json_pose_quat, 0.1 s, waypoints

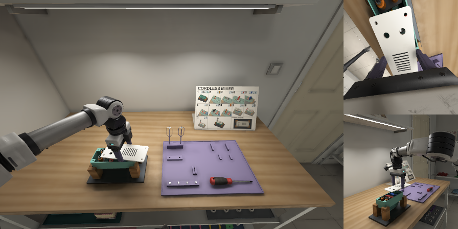R 653 90 173, 0 -1 -100, 93 -36 0, 79. Base. Camera 254 -21 637, 78 -19 -60, -24 -97 0
{"arm": {"position": [0.653, 0.090, 0.173], "rotation": [0.002, 0.826, 0.564, -0.003], "gripper": 0.079}, "base": [0.000, 0.000, 0.000]}

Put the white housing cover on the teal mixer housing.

{"arm": {"position": [0.669, 0.121, 0.173], "rotation": [0.001, 0.804, 0.594, -0.001], "gripper": 0.069}}
